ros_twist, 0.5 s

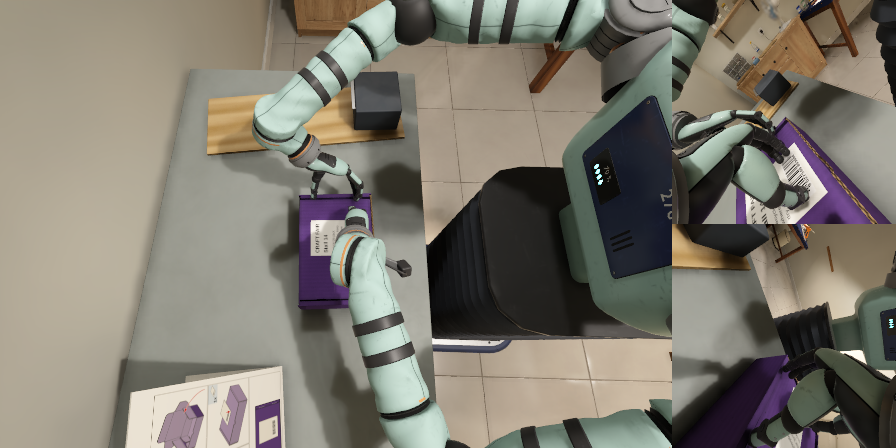R 454 -112 888, -4 42 -91, -100 -6 2, 77, tips 13 -5 104, 18 84 105, 3 84 105. L 408 -25 885, 1 0 -100, -5 100 0, 42, tips 13 -12 105, 18 -67 105, 4 -67 106. Base. Camera 445 182 1533, 1 -33 -94, -100 -3 0

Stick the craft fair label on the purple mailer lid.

right_twist: {linear: {x: 0.000, y: 0.000, z: 0.000}, angular: {x: 0.00, y: 0.00, z: 0.00}}
right_gripper: {position: 0.074}
right_thumb: {thumb_x: 0.000, thumb_y: 0.000, thumb_z: 0.000}
right_index: {index_x: 0.000, index_y: 0.000, index_z: 0.000}
right_middle: {middle_x: 0.000, middle_y: 0.000, middle_z: 0.000}
left_twist: {linear: {x: -0.020, y: -0.001, z: -0.002}, angular: {x: 0.00, y: 0.00, z: 0.00}}
left_gripper: {position: 0.012}
left_thumb: {thumb_x: 0.000, thumb_y: -0.030, thumb_z: 0.000}
left_index: {index_x: 0.000, index_y: 0.034, index_z: 0.000}
left_middle: {middle_x: -0.001, middle_y: 0.033, middle_z: -0.002}
cmd_vel: {linear: {x: 0.000, y: 0.000}, angular: {z: 0.000}}
